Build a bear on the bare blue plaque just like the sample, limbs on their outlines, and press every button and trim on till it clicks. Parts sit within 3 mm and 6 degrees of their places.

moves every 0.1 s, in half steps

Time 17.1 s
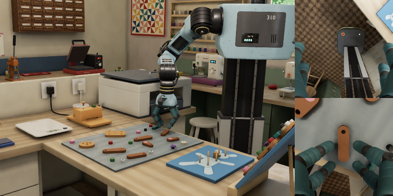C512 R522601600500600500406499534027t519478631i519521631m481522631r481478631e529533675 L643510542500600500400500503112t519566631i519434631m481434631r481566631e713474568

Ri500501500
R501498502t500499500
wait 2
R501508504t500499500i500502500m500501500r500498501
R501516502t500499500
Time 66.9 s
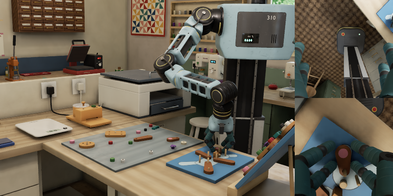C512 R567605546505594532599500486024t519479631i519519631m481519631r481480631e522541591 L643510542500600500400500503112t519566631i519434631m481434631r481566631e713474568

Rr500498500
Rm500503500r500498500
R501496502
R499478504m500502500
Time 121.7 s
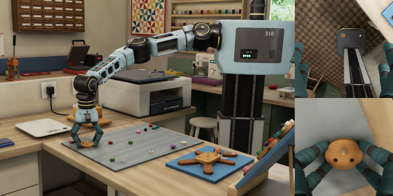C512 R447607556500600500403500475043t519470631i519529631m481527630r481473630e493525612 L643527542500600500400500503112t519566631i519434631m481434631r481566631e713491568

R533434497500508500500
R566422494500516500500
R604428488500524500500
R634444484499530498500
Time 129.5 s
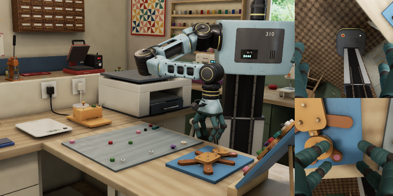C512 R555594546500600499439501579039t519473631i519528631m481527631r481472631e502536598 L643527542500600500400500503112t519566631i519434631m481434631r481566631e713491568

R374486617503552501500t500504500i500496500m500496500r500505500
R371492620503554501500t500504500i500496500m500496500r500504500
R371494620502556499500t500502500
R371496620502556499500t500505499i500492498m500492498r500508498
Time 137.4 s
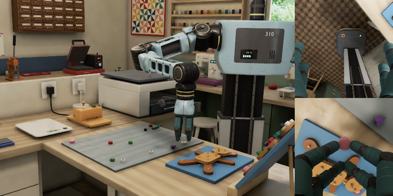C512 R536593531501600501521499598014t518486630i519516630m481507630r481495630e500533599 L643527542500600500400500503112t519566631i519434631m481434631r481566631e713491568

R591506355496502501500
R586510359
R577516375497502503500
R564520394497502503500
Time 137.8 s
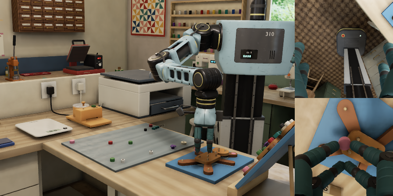C512 R549595508501600502523498597014t518486630i519516630m481507630r481495630e518538578 L643527542500600500400500503112t519566631i519434631m481434631r481566631e713491568

R547524424
R531524449
R515518471
hold
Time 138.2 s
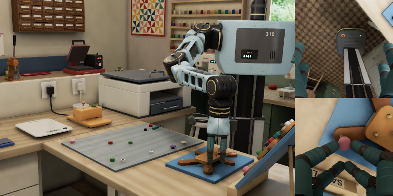C512 R556598498500600501523499597014t518486630i519516630m481507630r481495630e531537570 L643527542500600500400500503112t519566631i519434631m481434631r481566631e713491568

hold
hold
hold
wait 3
R497500503
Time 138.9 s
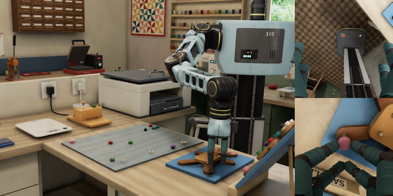C512 R556599497500600500523500597014t518486630i519516630m481507630r481495630e531537570 L643527542500600500400500503112t519566631i519434631m481434631r481566631e713491568

hold
hold
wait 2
R499500504
R499504504
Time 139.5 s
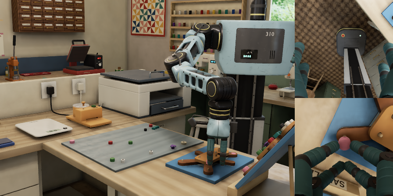C512 R555599497500600500523500597014t518486630i519516630m481507630r481495630e531537570 L643527542500600500400500503112t519566631i519434631m481434631r481566631e713491568

R498506505
R497508503
R497510503
R499510503
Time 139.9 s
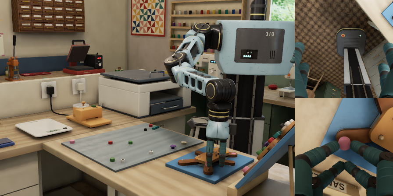C512 R555601497500600500523500597014t518486630i519516630m481507630r481495630e531538570 L643527542500600500400500503112t519566631i519434631m481434631r481566631e713491568

R499510503
R501508502
R501508504
R501508504
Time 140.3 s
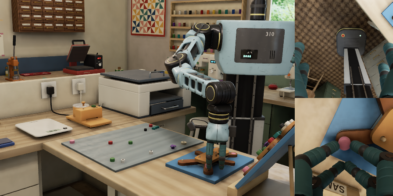C512 R555602497500600500523500597014t518486630i519516630m481507630r481495630e531538570 L643527542500600500400500503112t519566631i519434631m481434631r481566631e713491568

R499508504
R499508503
R501506502
R501504502
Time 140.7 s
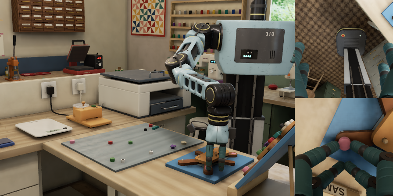C512 R555604497500600500523500597014t518486630i519516630m481507630r481495630e532539570 L643527542500600500400500503112t519566631i519434631m481434631r481566631e713491568

hold
hold
hold
Rt500505498i500493498m500494497r500507497
Rt500502499i500498499m500498499r500502499
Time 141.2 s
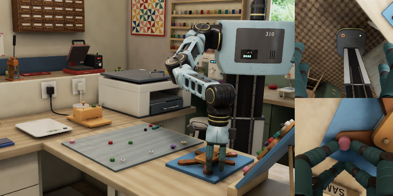C512 R555604497500600500523500597014t518486630i519517631m481507630r481495630e532539570 L643527542500600500400500503112t519566631i519434631m481434631r481566631e713491568

Rt500499500i500501500m500501500r500499500
Rt500497500i500503500m500503500r500497500
Rt500495500i500505500m500505500r500495500
Rt500493500i500506500m500510500r500488500
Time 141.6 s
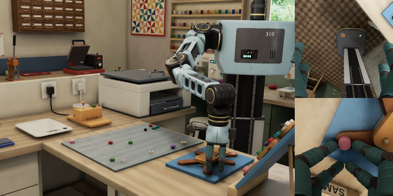C512 R555604497500600500523500597022t518482630i519520631m481511630r481491630e532539570 L643527542500600500400500503112t519566631i519434631m481434631r481566631e713491568

Rt500497501i500503501m500510501r500488501
Ri500498500
R499494504i500497500
R498478505
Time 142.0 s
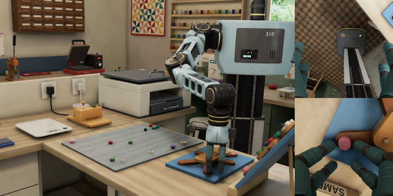C512 R554604497500600500523500597024t518480631i519521631m481519631r481481631e532539570 L643527542500600500400500503112t519566631i519434631m481434631r481566631e713491568

R491458510i500499500
R460446525501500502500m500501500r500499500
R424446544502498506500
R388458561501498508500
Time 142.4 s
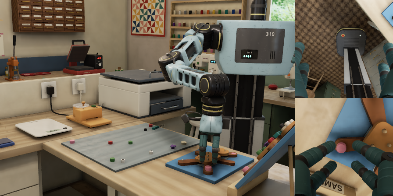C512 R548596501498600500523500597024t518480631i519520631m481520631r481480631e525537573 L643527542500600500400500503112t519566631i519434631m481434631r481566631e713491568

R365470574501498510500
R352482580504498511500
R349488583504498511500
R347494584505498513500
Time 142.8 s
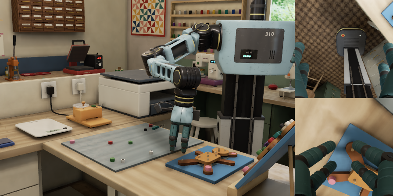C512 R525593513492600501522501598024t518480631i519520631m481520631r481480631e510534585 L643527542500600500400500503112t519566631i519434631m481434631r481566631e713491568

R349494583505498513500
R349496583505498513500
R350496585504498511500
R349498583502498512500
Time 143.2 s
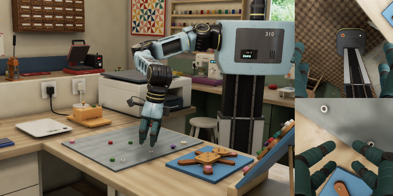C512 R501593526486599503520500598024t518480631i519520631m481520631r481480631e499529599 L643527542500600500400500503112t519566631i519434631m481434631r481566631e713491568

R351498583502498512500
R351498583503498514500
R351498583503498514500
R351498583503496514500
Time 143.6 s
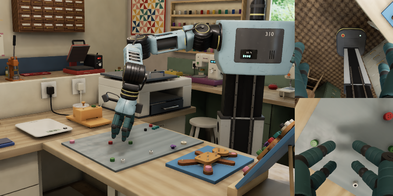C512 R477593540479598504519500598024t518480631i519520631m481520631r481480631e493523611 L643527542500600500400500503112t519566631i519434631m481434631r481566631e713491568

R349500583503496514500
R349502583503498514500
R351502583503498514500
R353504582502498512500
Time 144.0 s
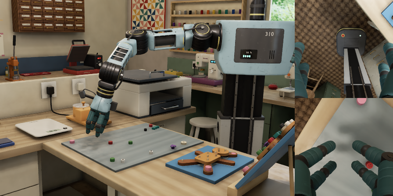C512 R453594553473596505518500598024t518480631i519520631m481520631r481480631e491517619 L643527542500600500400500503112t519566631i519434631m481434631r481566631e713491568

R361508579502498512500
R374514570500498513500
R394518561
R421522545501498508500
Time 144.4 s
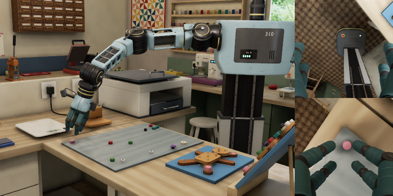C512 R433596564468595505517500599024t518480631i519520631m481520631r481480631e491517621 L643527542500600500400500503112t519566631i519434631m481434631r481566631e713491568

R448522531
R473516518
hold
hold
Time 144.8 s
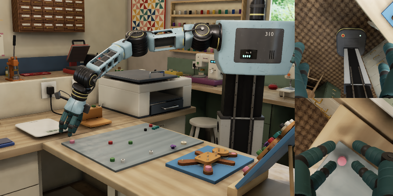C512 R427599567467594506516500599024t518480631i519520631m481520631r481480631e491519619 L643527542500600500400500503112t519566631i519434631m481434631r481566631e713491568

hold
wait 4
R504498501
hold
hold
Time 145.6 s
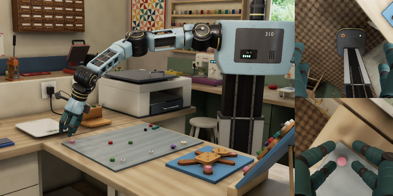C512 R428599567466594506516500599024t518480631i519520631m481520631r481480631e491519619 L643527542500600500400500503112t519566631i519434631m481434631r481566631e713491568

hold
R504506499t500497500i500502500m500503500r500497500
R503516497
R503528497i500502500m500502500r500498500
R503532497
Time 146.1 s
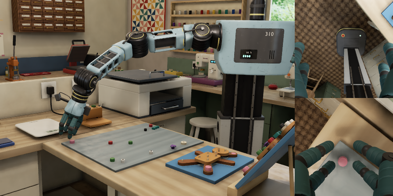C512 R428601566467594506516500599028t518478631i519522631m481522631r481478631e491520618 L643527542500600500400500503112t519566631i519434631m481434631r481566631e713491568

R504530499i500501500
R504522499
R503512501
hold
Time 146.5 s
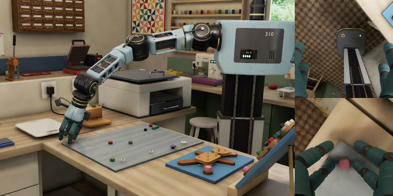C512 R428606565467594506516500599029t518477631i519522631m481522631r481478631e492523616 L643527542500600500400500503112t519566631i519434631m481434631r481566631e713491568

hold
hold
Rt500506500i500495500m500495500r500505500
hold
Rt500506500i500495500m500495500r500505500
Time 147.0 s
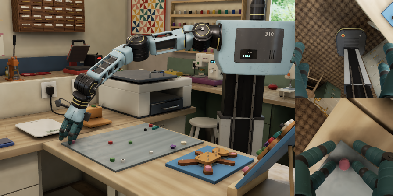C512 R428606565466594506516500599022t518482631i519520631m481520631r481480631e492523616 L643527542500600500400500503112t519566631i519434631m481434631r481566631e713491568

Rt500506500i500495500m500495500r500506500
Rt500506500i500495500m500495500r500506500
Rt500506500i500495500m500495500r500506500
R503500503t500506500i500495500m500500499r500501500
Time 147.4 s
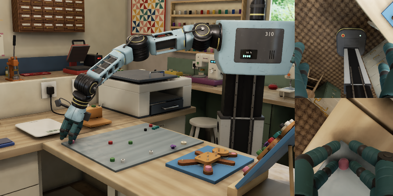C512 R428606565466594506516500599010t518488631i519514631m481516631r481483632e492523616 L643527542500600500400500503112t519566631i519434631m481434631r481566631e713491568

Rt500506500i500495500m500501500r500501499
Rt500506500i500495500
Ri500495500
Ri500495500
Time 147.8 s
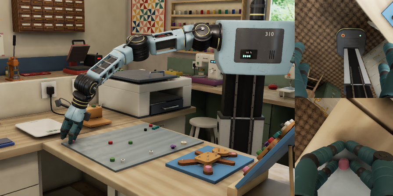C512 R428606565466594506516500599000t518495632i519509631m481517631r481483631e492523616 L643527542500600500400500503112t519566631i519434631m481434631r481566631e713491568

Rt500502499i500499499m500498499r500502499
Rt500505498i500494497m500493498r500507498
Ri500495497m500494498r500506498
Ri500495498r500506498
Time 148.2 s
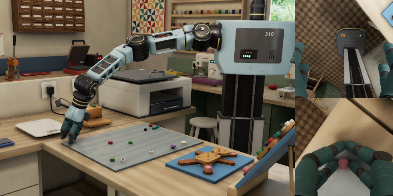C512 R428606565466594506516500599000t518496631i519509631m481515631r481483631e492523616 L643527542500600500400500503112t519566631i519434631m481434631r481566631e713491568

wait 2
R503478501
R508458499t500503498
R535436485498502501500i500496498
R568430471
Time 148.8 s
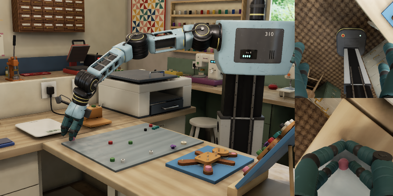C512 R429602565466594506516500599000t518496631i519509631m481515631r481484631e491520618 L643527542500600500400500503112t519566631i519434631m481434631r481566631e713491568

R605440454t500502499
R630456443500502500500
R645472436
R652482431502504499500
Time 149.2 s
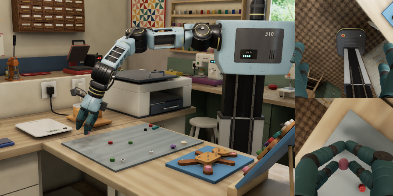C512 R447594556466594506517500598000t518496631i519509631m481515631r481484631e491516621 L643527542500600500400500503112t519566631i519434631m481434631r481566631e713491568

R654490430
R655494430499504498500
R655496430e516540443
R655498430499504498500e523544432
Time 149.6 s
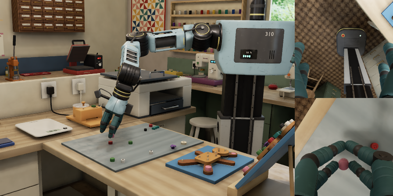C512 R471593545466594506519500598000t518496631i519509631m481515631r481484631e492521615 L643527542500600500400500503112t519566631i519434631m481434631r481566631e713491568

R655498430
R655500430500504500500
R655500430
R654502430
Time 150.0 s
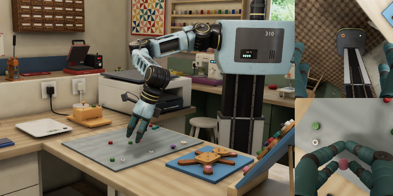C512 R495593533467594507521500598000t518496631i519509631m481515631r481484631e497528603 L643527542500600500400500503112t519566631i519434631m481434631r481566631e713491568

R650502434500502500500t500502499
R645506438i500497499
R630510443500502500500
R610512452
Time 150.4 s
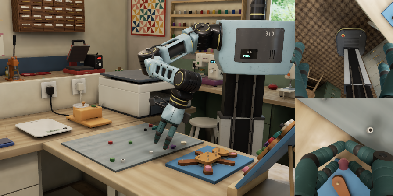C512 R517594522466594508522500598000t518496631i519509631m481515631r481484631e507535589 L643527542500600500400500503112t519566631i519434631m481434631r481566631e713490568

R583514464497502499500
R558514477
R534512488
hold
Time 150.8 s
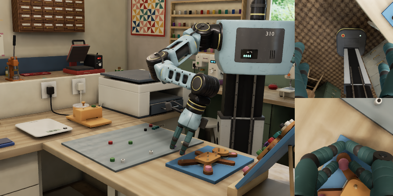C512 R528597516467594508523500597000t518496631i519509631m481515631r481484631e514538582 L643527542500600500400500503112t519566631i519434631m481434631r481566631e713490568

R506502500500500500500
hold
hold
hold
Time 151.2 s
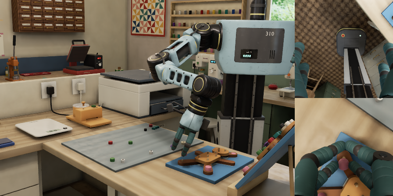C512 R529597516467594508523500597000t518496631i519509631m481515631r481484631e515538581 L643527542500600500400500503112t519566631i519434631m481434631r481566631e713491568

hold
R499498503
hold
R497498503
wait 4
R501502504
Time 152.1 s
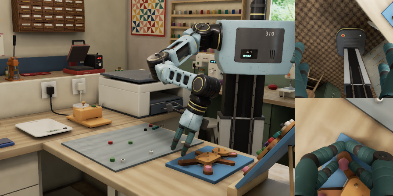C512 R529597516467594508523500597000t518496631i519509631m481515631r481484631e515538582 L643527542500600500400500503112t519566631i519434631m481434631r481566631e713491568

R499506504
R498510505
R497512503t500501499
R497512503
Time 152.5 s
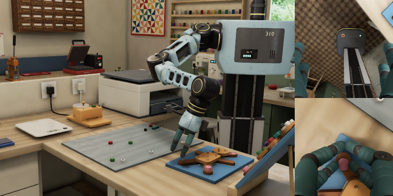C512 R528598517467594508523500597000t518496631i519509631m481515631r481484631e515539582 L643527542500600500400500503112t519566631i519434631m481434631r481566631e713491568

R499512503
R501510502t500502499i500497498
R501510502
R501508502
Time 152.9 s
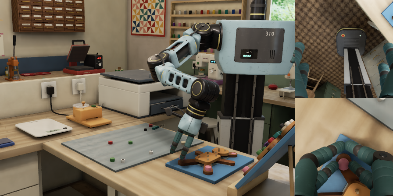C512 R528600517467594508523500597000t518495631i519509630m481515631r481484631e515539582 L643527542500600500400500503112t519566631i519434631m481434631r481566631e713491568

R501508502
R501508502
R501508504
hold
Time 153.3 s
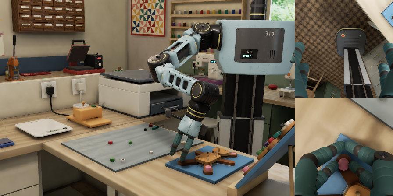C512 R528602517467594508523500597000t518495630i519509630m481515631r481484631e515540582 L643527542500600500400500503112t519566631i519434631m481434631r481566631e713491568

hold
R501500502
hold
hold
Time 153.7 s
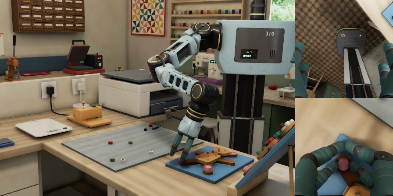C512 R528602517467594508523500597000t518495630i519509630m481515631r481484631e515540582 L643527542500600500400500503112t519566631i519434631m481434631r481566631e713491568

Ri500497499
Rt500498500i500501500m500498499r500503499
Rt500489501i500508501m500502500r500499500
Rt500484501i500512501m500504500r500497500
Ri500511501m500505500r500496500
hold
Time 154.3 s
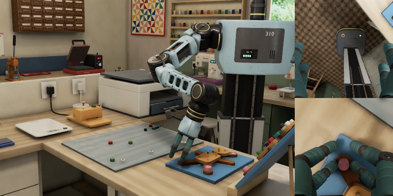C512 R528602517467594508523500597020t518482632i519518631m481518631r481482631e516540582 L643527542500600500400500503112t519566631i519434631m481434631r481566631e713491568

Ri500503500m500502500
hold
R501494502t500501500i500499500
R501476504i500499500
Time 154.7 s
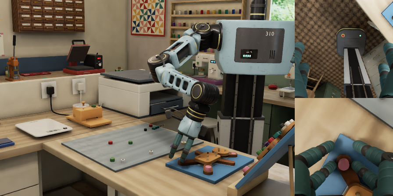C512 R528602517467594508523500597025t518479632i519520631m481520631r481480631e516540582 L643527542500600500400500503112t519566631i519434631m481434631r481566631e713491568

R500456513499504496500
R500448549495516480500
R501452591488530462500
R500466632481542447500
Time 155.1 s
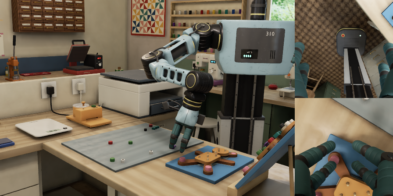C512 R529595524479598506532501595024t518480632i519520631m481520631r481480631e509538588 L643527542500600501400500503112t519566631i519434631m481434631r481566631e713491568

R497482654476548438500
R501498651475546443500
R505510632478540450500
R508522595485528465500
